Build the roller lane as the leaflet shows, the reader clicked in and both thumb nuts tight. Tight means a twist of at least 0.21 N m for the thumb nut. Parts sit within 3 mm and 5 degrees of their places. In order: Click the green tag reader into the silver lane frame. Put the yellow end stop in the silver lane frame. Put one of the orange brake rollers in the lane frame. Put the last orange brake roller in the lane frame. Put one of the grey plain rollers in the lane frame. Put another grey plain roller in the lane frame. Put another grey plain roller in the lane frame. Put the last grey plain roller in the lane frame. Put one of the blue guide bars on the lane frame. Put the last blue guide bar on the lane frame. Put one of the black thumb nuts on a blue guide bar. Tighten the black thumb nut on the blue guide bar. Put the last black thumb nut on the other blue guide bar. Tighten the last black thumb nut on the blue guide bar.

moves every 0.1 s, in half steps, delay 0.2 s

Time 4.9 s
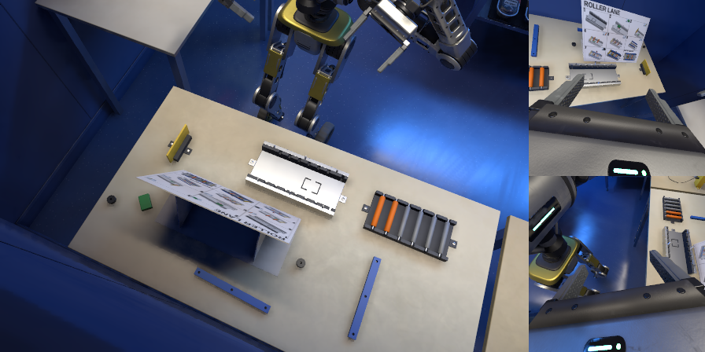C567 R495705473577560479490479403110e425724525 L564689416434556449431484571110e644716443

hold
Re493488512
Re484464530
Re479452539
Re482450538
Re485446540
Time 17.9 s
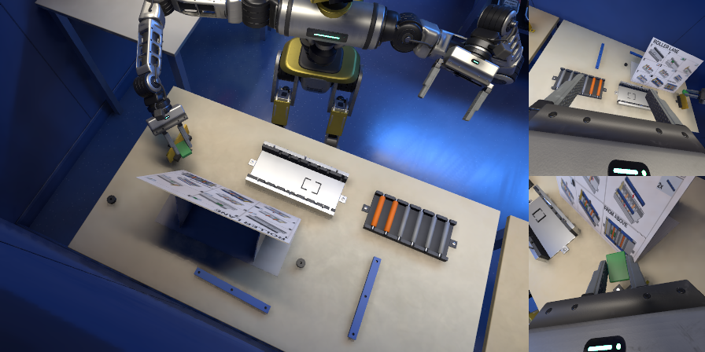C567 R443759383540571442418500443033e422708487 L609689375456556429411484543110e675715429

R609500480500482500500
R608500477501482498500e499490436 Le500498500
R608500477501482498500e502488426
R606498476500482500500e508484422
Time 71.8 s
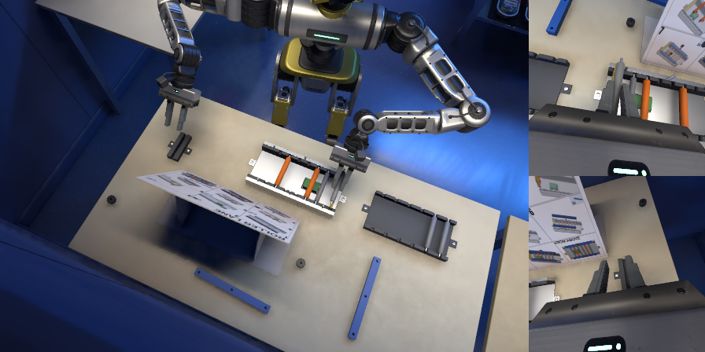C567 R432749397473571435407500538030e426713502 L555765355472571435409500540014e645722392

L416520536e407524474
L436534529
L464538517
L488536505
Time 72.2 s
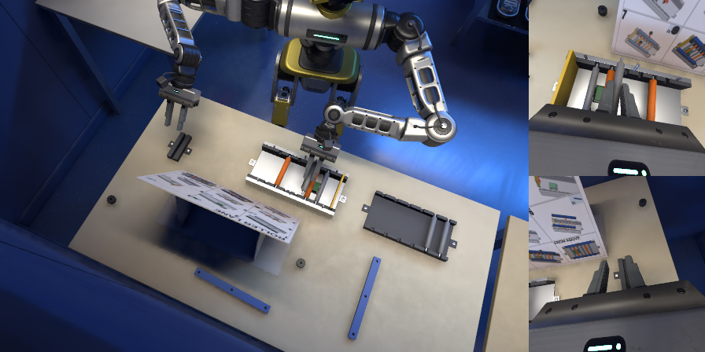C567 R432749397473571435407500538030e426713502 L535768363472571435409500540014e623727383

L500520500
hold
hold
hold
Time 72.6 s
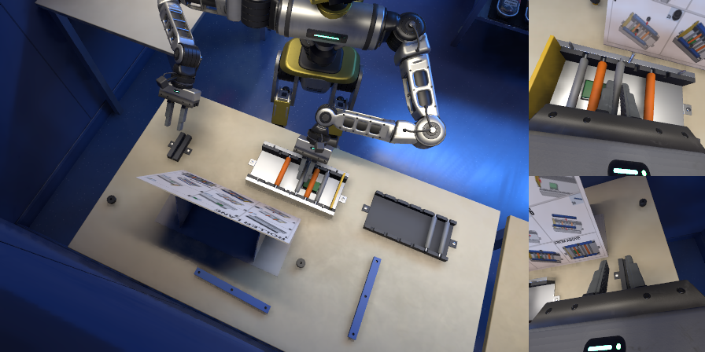C567 R433749397473571435407500538030e426713502 L532774365471571435409500540014e618732384

L500500500
L502502501
L502504501
L500508500
L500510500
L499510502
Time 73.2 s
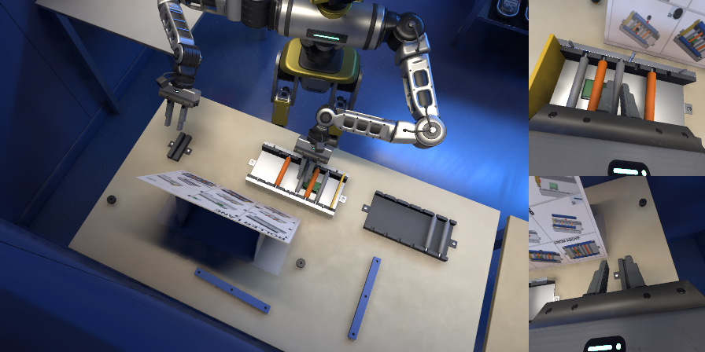C567 R432749397473571435407500538030e426713503 L532775365471571435409500541014e618732384

L499510502
L500512500
L500512500
L500506500497500501500
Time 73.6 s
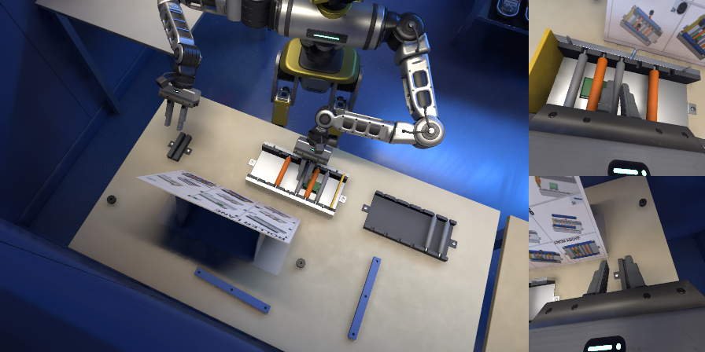C567 R432749397473571435407500538030e426713503 L532777365471571435409500540014e618733384

hold
L500506500500500500500
hold
L500500500
hold
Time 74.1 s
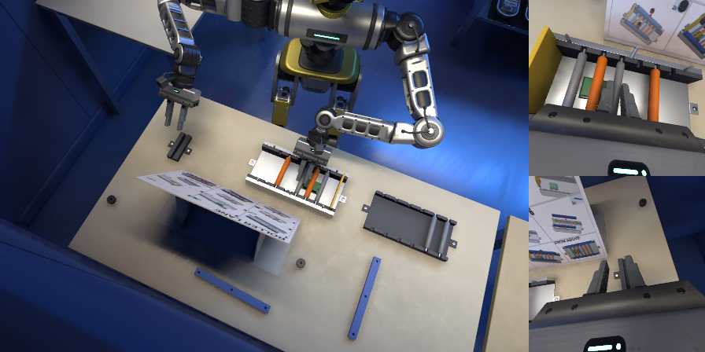C567 R432749397473571434407500538030e426713503 L532778365471570435409500541014e618734384

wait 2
L500500500500500500514
L500502500500500500509
L500504500
hold
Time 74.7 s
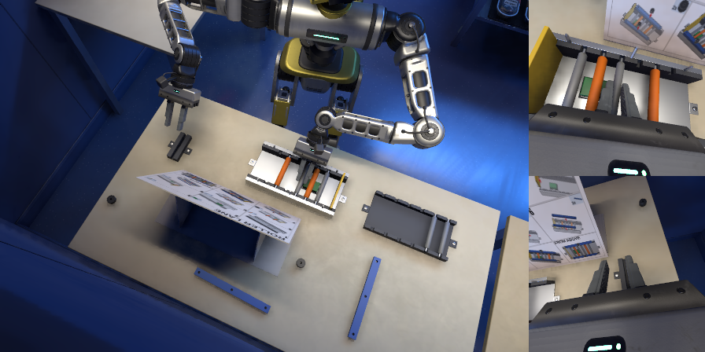C567 R432749397473571435407500538030e426713503 L532778365471570435409500541028e618734384

hold
hold
L503480499
L508458498
L530444487
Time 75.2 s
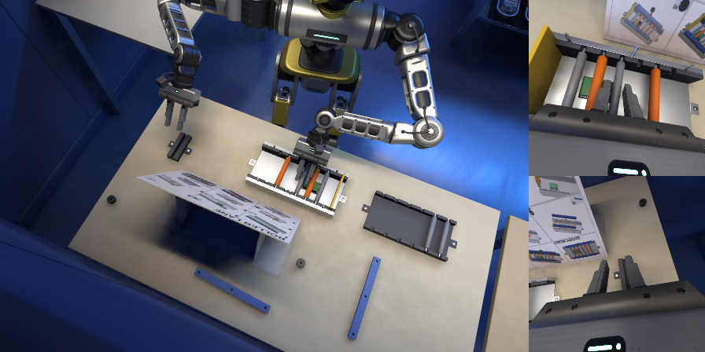C567 R432749397473571434407500538030e426713503 L532778365471570435409500541023e618734384

L559446475
L582460467
L594478462500500500503e601462532
L600492459
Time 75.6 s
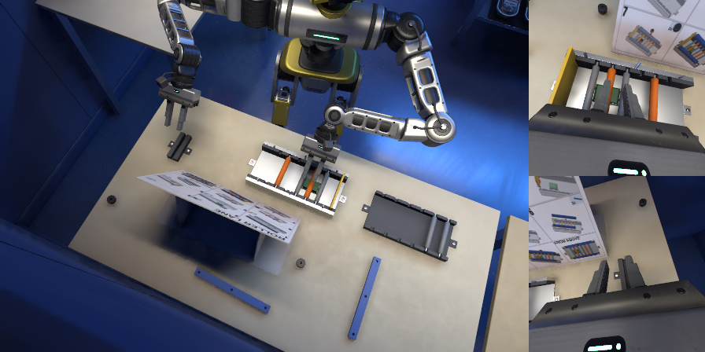C567 R432749397473571434407500538030e426713503 L539768362471570435409500541023e626728384

L600498459
L600502459
L600500459
L602500460
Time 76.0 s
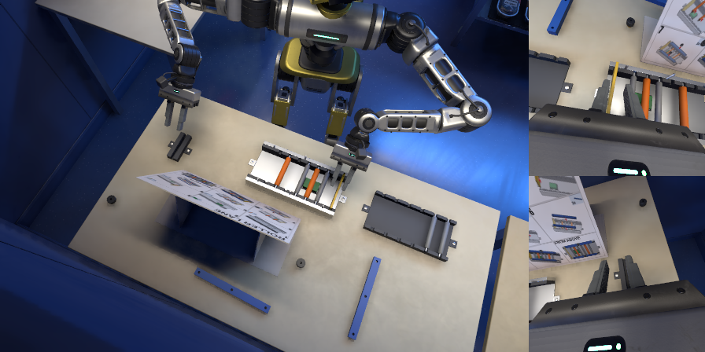C567 R432749397473571434407500538030e426713503 L561765353471570435409500541026e649721394

L602500460
L601500457e547470560
L601500457500500500503
L600500459
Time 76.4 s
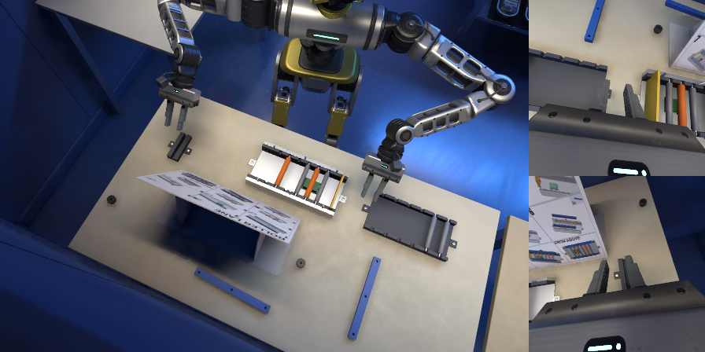C567 R432749397473571434407500538030e426713503 L581765345471570435409500541026e665716409

L602500460
L602500460
L600500459
L596504461
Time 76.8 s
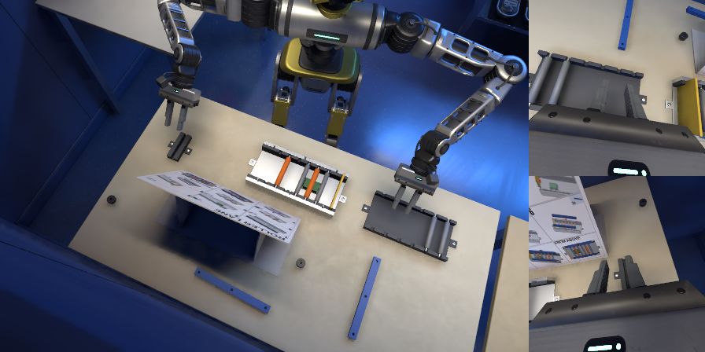C567 R432749397473571434407500538030e426713503 L606765335471570435409500541029e672712421

L588510464
L559522475
L528530490
L508522498
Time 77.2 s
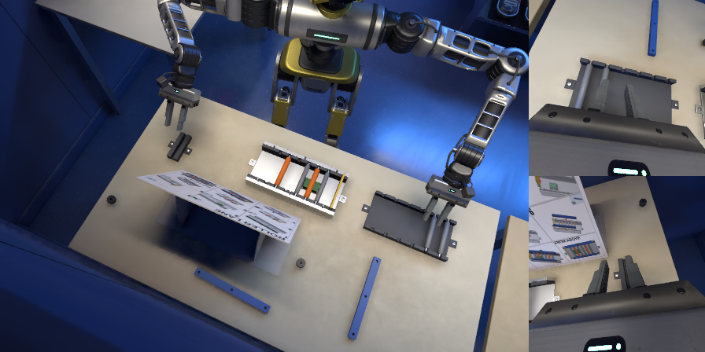C567 R432749397473571434407500538030e426713503 L625765327471570435409500541029e674711425

hold
hold
hold
hold
L497512494
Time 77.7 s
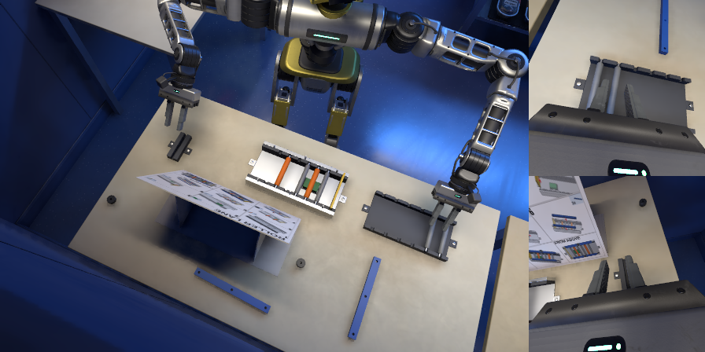C567 R432749397473571435407500538030e426713503 L631770325471570435409500541029e673711425

L493528487501498498500
L493538487
L494540490
L498532495
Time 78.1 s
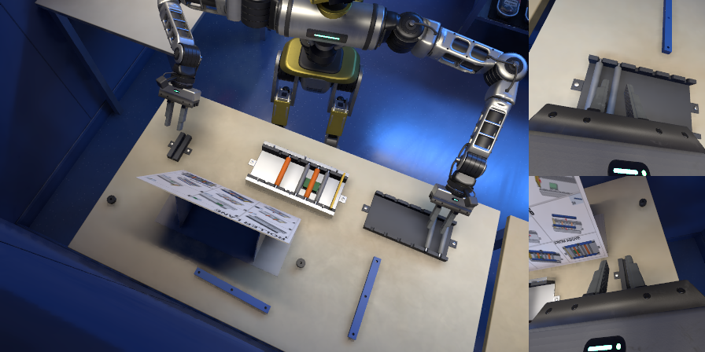C567 R432749397473571435407500538030e426713503 L630774323472571435408500540029e672712422

L501522498
L500512500
hold
L500500500
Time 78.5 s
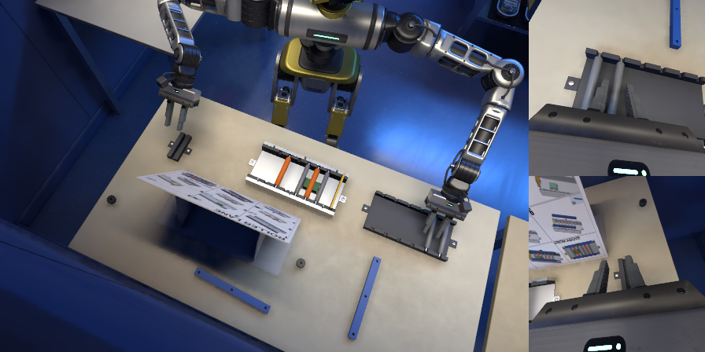C567 R432749397473571435407500538030e426713502 L630780322472571435408500540029e671714420

L502500501500500500471
hold
L500500500
hold
hold
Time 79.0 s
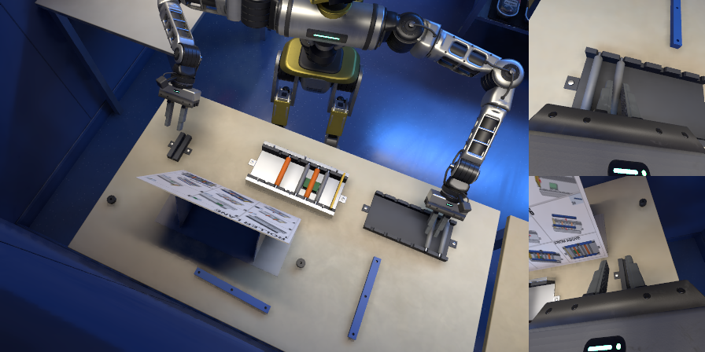C567 R432749397473571435407500538030e426713503 L630780322472571435408501540014e671715419

hold
L500484500
L497466501
L491446504
L479436509
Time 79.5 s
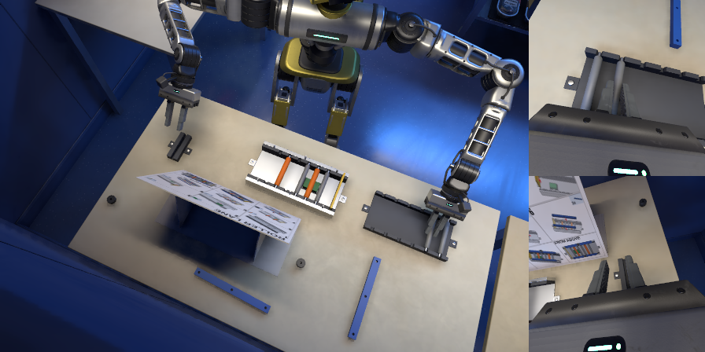C567 R432749397473571435407500538030e426713503 L630779322472571435408501540014e671714420

L452438522
L425448532
L411466538e497494489
L405484541e491496479
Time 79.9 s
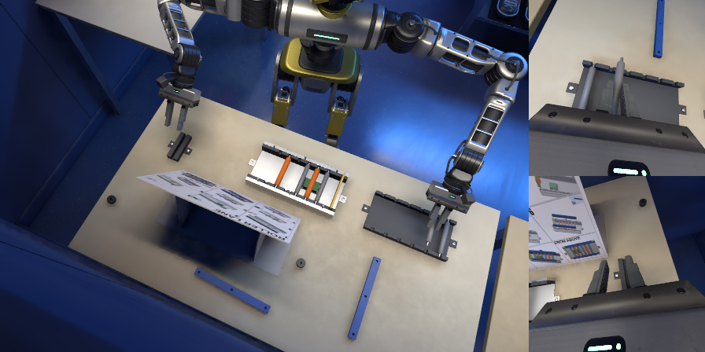C567 R432749397473571435407500538030e426713502 L624767325472571435408501540014e672712422

L399494543
L401500544
L401502544
L401500544
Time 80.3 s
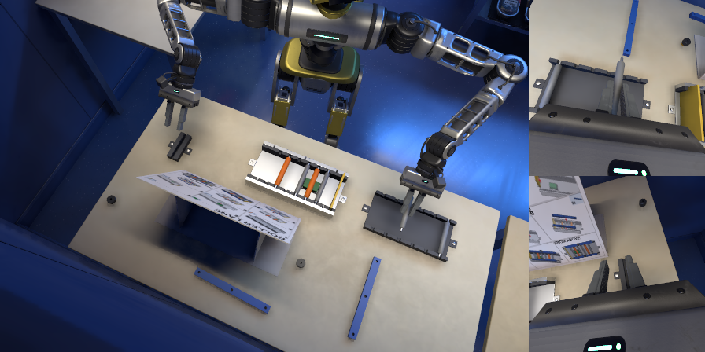C567 R432749397473571435407500538030e426713502 L603761334472571435408501540014e670711418

L401500544e456516442
L401500544e446516436
L401502544e436516433
L401502544
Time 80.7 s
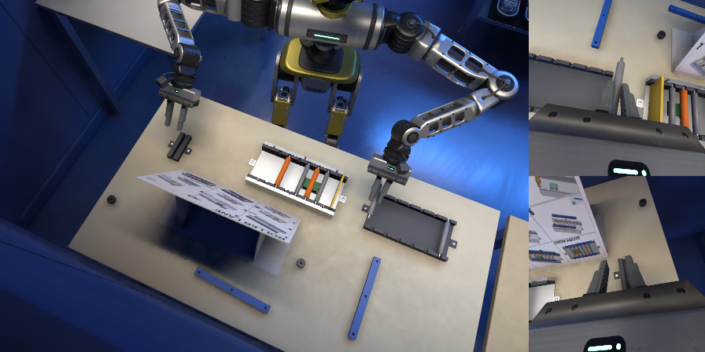C567 R432749397473571435407500538030e426712502 L581762343472571435408501540014e663715407

L402498542500502500500
L401500544
L401500544e399518447
L401502544e392516455
